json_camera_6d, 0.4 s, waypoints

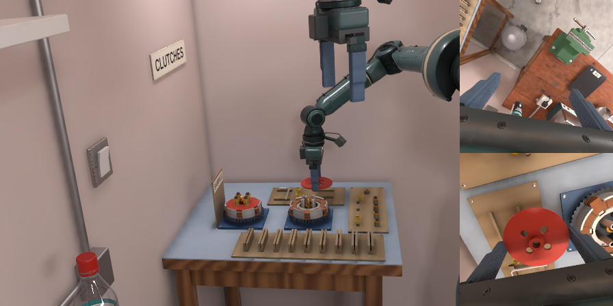R 273 86 1737, 10 94 31, -21 33 -92, 99. L 175 -105 861, 9 95 31, 18 29 -94, 110. Base. Camera 724, -9 -95 -31
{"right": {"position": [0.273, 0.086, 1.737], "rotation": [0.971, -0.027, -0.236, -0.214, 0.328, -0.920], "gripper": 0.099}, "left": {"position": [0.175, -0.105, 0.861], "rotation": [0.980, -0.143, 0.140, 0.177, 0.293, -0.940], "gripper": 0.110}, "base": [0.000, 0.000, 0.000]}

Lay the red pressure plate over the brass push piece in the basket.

{"right": {"position": [0.241, 0.095, 1.649], "rotation": [0.972, -0.029, -0.234, -0.212, 0.327, -0.921], "gripper": 0.089}, "left": {"position": [0.175, -0.105, 0.861], "rotation": [0.980, -0.142, 0.140, 0.177, 0.293, -0.940], "gripper": 0.110}, "base": [0.000, 0.000, 0.000]}
